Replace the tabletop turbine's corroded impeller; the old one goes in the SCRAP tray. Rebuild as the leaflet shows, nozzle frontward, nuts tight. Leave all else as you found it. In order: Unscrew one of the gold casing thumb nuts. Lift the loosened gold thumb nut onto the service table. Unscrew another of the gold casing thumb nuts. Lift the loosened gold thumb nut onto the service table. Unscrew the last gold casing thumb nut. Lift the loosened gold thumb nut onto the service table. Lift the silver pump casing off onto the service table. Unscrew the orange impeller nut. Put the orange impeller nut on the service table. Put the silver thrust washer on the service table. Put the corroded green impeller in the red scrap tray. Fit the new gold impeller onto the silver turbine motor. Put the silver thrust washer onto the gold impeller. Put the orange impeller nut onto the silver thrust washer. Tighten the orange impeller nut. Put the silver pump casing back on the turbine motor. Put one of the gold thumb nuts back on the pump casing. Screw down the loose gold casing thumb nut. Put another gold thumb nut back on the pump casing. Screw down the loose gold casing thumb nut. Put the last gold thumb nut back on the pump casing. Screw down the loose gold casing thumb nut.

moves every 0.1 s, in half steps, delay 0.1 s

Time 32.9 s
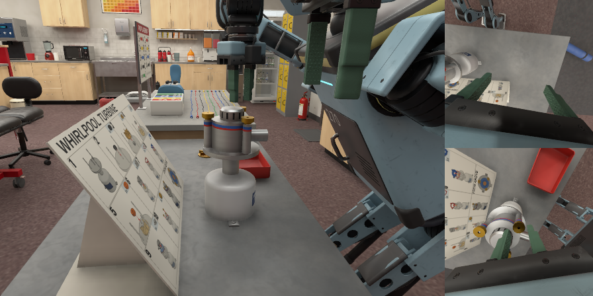C519 R514529419500600500583500556035e520477495 L531511328500600500496500400110e598474295

R500500500500606498500e518468497
R498500500502608498500
R500500500502608500500e524462494
R500500500500606500500
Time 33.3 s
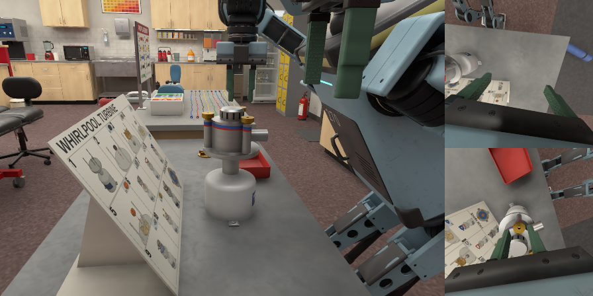C519 R514529419500600500597500478035e524470495 L531511328500600500496500400110e598474295

R500498500500608500500e526464494
R500500500500608500500
R500500500500606500500e512484495
R500500500500602498500e498502500
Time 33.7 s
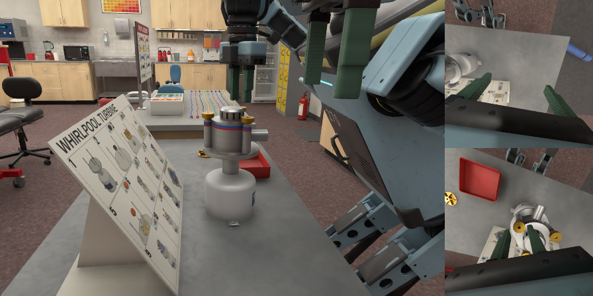C519 R514529419500600500550500414035e529462493 L531511328500600500496500400110e598474295

R500500500500604498500e500500500
R500500500500602500500e502498500
R500500500500602500500e498502502
R500500500500602500500e498504502
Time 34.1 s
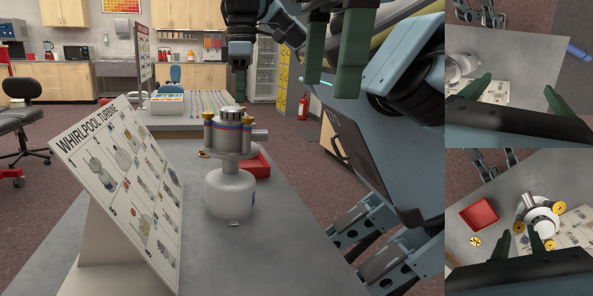C519 R514529419500600500475500403035e530462493 L531511328500600500496500400110e598474295

R500500500500602500500e500500500
R500500500500602498500e500500500
R500512500500576498500e488514501
R500534500500534500500e474534504
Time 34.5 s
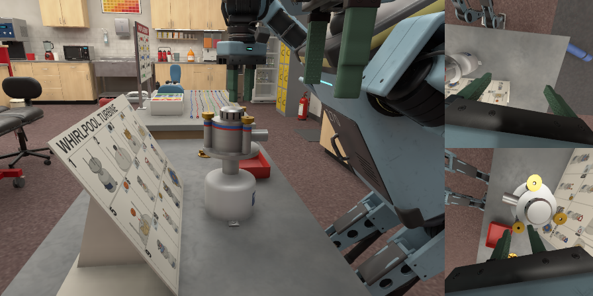C519 R514529419500600500414500448035e529462493 L531511328500600500496500400110e598474295

R500534500e476532504
R500516500500500500500
hold
hold
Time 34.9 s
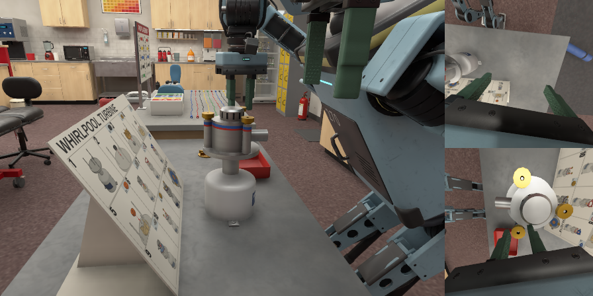C519 R514535419500600500407500462035e525467494 L531511328500600500496500400110e598474295

R500500500500498500481
R500500500500496500500
R500500500500488500500
R498500500500452500500
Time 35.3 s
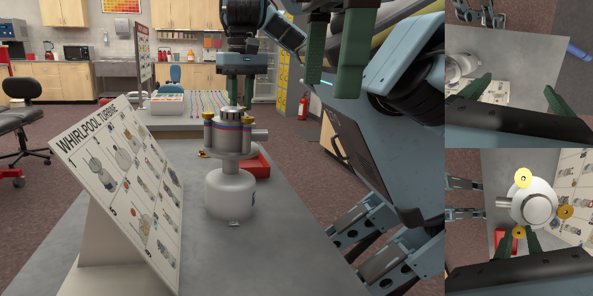C519 R514535419500600500408500461026e525467494 L531511328500600500496500400110e598474295

R498500500500416500500
R500500500500400500500e484528505
R500500500498396500500
R500500500498396500500
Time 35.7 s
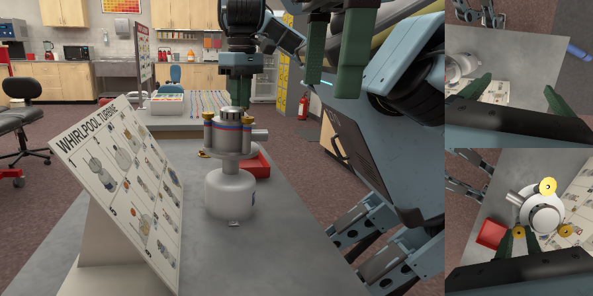C519 R514534419500600500441500420025e522472495 L531511328500600500496500400110e598474295

R500500500498396500500e484530503
R500500500498396502500
R500500500498396502500
R500500500498396500500e488528501
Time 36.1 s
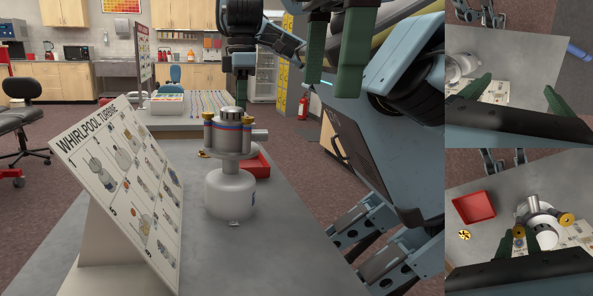C519 R514534419500600500515500401025e518479495 L531511328500600500496500400110e598474295

R500500500498396500500
R500500502498398500500
R500500502500398500500e492522499
R500500500500396502500
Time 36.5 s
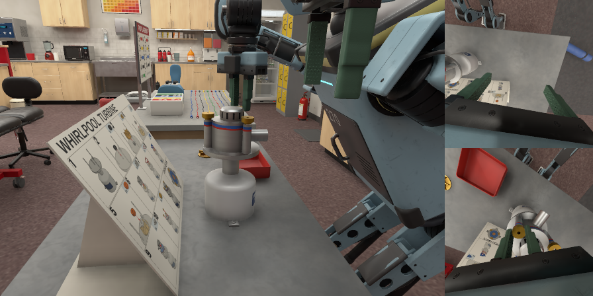C519 R514534419500600499581499441025e516486496 L531511328500600500496500400110e598474295

R500500500500396502500
R500500500500398500500e492524495
R500500500500396500500
R500500502500396502500e494520494
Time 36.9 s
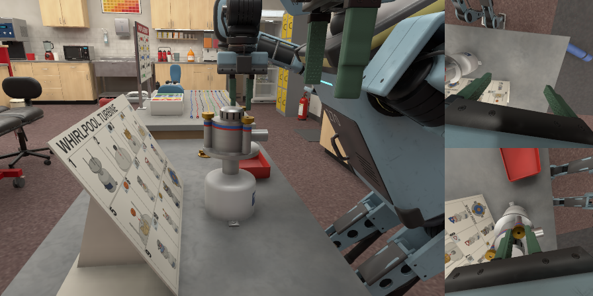C519 R514534419500600499599500515025e514491495 L531511328500600500496500400110e598474295

R500500500500396502500
R500500500500396500500e496514494
R500500500500396500500e500500500
R500500500498398502500e502492502
